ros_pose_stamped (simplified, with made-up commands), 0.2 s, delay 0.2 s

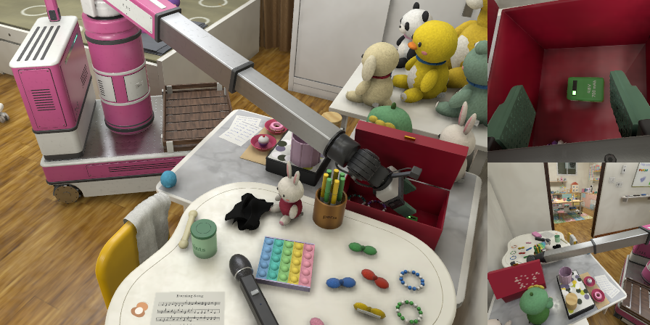R 826 -979 101, 75 -21 -62, -37 -91 -15, 74. Camera 238 -1823 960, 11 78 -62, 99 -13 0
pose: {position: {x: 0.8265, y: -0.9792, z: 0.1011}, orientation: {x: 0.877, y: -0.206, z: 0.434, w: 0.015}}
gripper: {position: 0.0740}

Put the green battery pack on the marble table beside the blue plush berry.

pose: {position: {x: 0.8501, y: -0.9904, z: 0.0479}, orientation: {x: 0.889, y: -0.188, z: 0.415, w: 0.040}}
